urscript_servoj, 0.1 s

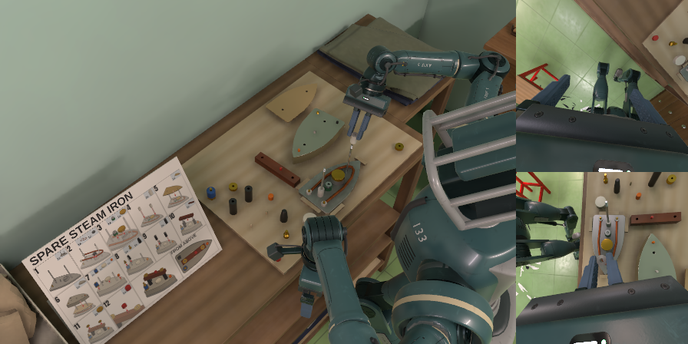R joints 109 101 -98 126 -64 82 -52, 309 -328 183, 10 48 -87, 98 -21 0, 16. L joints -27 132 53 130 -50 79 -115, 299 187 266, 0 0 -100, 0 -100 0, 110. Torso joints 350. Base. Camera 245 739 1361, 18 -58 -79, -95 -31 0
servoj([1.9037, 1.7666, -1.7187, 2.1985, -1.1092, 1.4331, -0.9083]) # right
rq_move(217) # right
servoj([-0.4630, 2.3030, 0.9301, 2.2721, -0.8776, 1.3871, -2.0098]) # left
rq_move(0) # left
set_torso([0.350])
set_base([0.000, 0.000, 0.0000])

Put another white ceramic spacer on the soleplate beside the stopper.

servoj([1.8856, 1.7623, -1.7349, 2.2201, -1.1277, 1.3913, -0.9001]) # right
rq_move(225) # right
